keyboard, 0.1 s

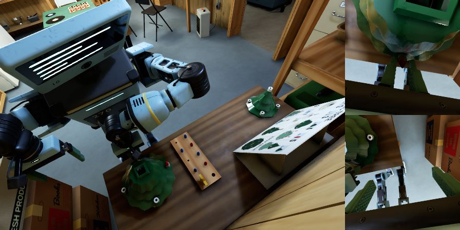R -413 451 176, 0 100 0, -86 0 -51, 110. L -242 623 284, 1 100 -2, -88 0 -47, 22. Base. Camera 727, -10 78 61, 99 13 0

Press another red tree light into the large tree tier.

L> d4 r10 w1 z10
